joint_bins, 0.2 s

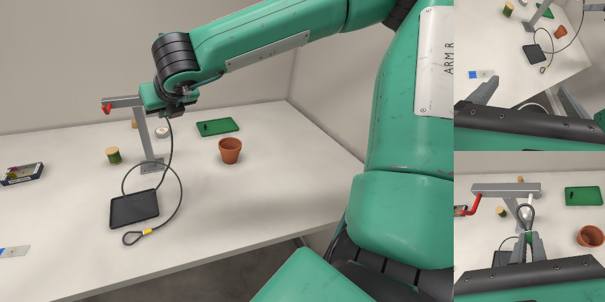R joints -27 135 40 124 -103 60 86, 587 -270 256, 69 -13 -71, -19 -98 0, 12. L joints 48 43 -23 111 -80 83 4, 559 169 184, 13 -81 -57, -79 -44 44, 110. Torso joints 515. Base. Head -42 37. Camera 119 -58 501, 60 -54 -60, -67 -75 0

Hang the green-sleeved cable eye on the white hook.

120 128 123 131 97 124 147 0 128 128 128 128 128 128 128 255 128 128 128 128 128 128
